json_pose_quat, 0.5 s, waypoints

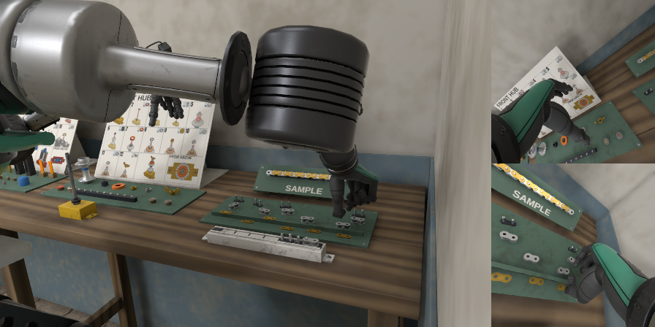R 519 -459 41, -1 0 -100, 97 -24 -1, 8, tips 17 31 106, 18 63 107, 7 44 74, -10 40 65, -21 39 59. L 589 24 223, 0 0 -100, -100 0 0, 96, tips 15 12 123, 21 -106 124, 4 -106 125, -13 -107 122, -28 -104 102. Base. Camera -210 -598 370, 86 43 -28, 43 -90 -6
{"right": {"position": [0.519, -0.459, 0.041], "rotation": [0.003, -0.789, -0.615, 0.002], "gripper": 0.008, "thumb": [0.017, 0.031, 0.106], "index": [0.018, 0.063, 0.107], "middle": [0.007, 0.044, 0.074], "ring": [-0.010, 0.040, 0.065], "little": [-0.021, 0.039, 0.059]}, "left": {"position": [0.589, 0.024, 0.223], "rotation": [0.000, -0.707, 0.707, 0.000], "gripper": 0.096, "thumb": [0.015, 0.012, 0.123], "index": [0.021, -0.106, 0.124], "middle": [0.004, -0.106, 0.125], "ring": [-0.013, -0.107, 0.122], "little": [-0.028, -0.104, 0.102]}, "base": [0.000, 0.000, 0.000]}

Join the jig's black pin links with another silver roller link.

{"right": {"position": [0.557, -0.489, 0.024], "rotation": [0.000, -0.815, -0.580, 0.003], "thumb": [0.017, 0.030, 0.107], "index": [0.017, 0.063, 0.107], "ring": [-0.010, 0.040, 0.066]}}
